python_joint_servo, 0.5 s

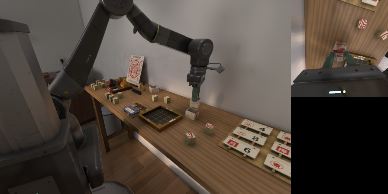R joints 90 48 63 0 69 53, -6 -606 113, 0 0 -100, -60 80 0, 38. Torso joints 403. Base. Camera -484 -179 396, 86 -31 -41, -36 -93 -6
arm.servo_j([1.572, 0.830, 1.098, 0.003, 1.211, 0.928])
arm.gripper.move(0.038)
torso.move(0.403)
base.move(0.000, 0.000, 0.000)

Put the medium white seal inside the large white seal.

arm.servo_j([1.592, 0.840, 1.081, -0.001, 1.222, 1.103])
arm.gripper.move(0.028)
